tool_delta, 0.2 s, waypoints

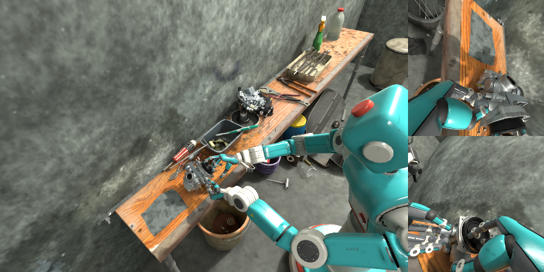R -20 690 513, -72 52 -47, -67 -69 27, 50, tips 10 -1 82, 14 38 83, 0 79 82, -10 38 83, -12 21 48. L -43 696 469, -45 0 89, 50 -83 25, 2, tips 11 -23 82, 16 -38 84, 3 -33 82, -8 -29 80, -17 -30 72. Camera 1314, -6 70 71, 100 9 0

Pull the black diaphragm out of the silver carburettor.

R500500501500500500479t500525500i500495499m510511494r501495498l500500500 L499500500500500500498t503473485i496528484m500503499r500500500l500500500
